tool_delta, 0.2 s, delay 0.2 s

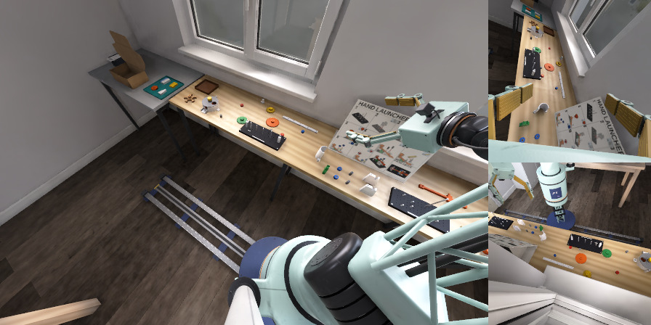R 483 444 493, -23 56 80, 74 -43 52, 176. Base. Camera 804, 0 84 54, 100 0 0

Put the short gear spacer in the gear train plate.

R508485533516496485460 B500500500
